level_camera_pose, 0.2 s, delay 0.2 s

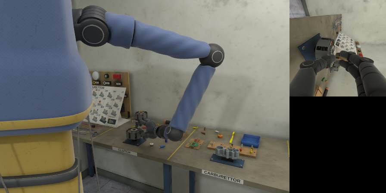R -55 509 1308, -59 18 79, -11 -98 14, 10, tips 0 -18 176, 15 15 178, -15 14 178. Base. Camera 632, -1 22 97, 100 4 0
R486627577441518579489402514010t500500500i500500500m500500500 B500500500

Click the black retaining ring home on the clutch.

R488617576440523576483403516010t500500499m500502500
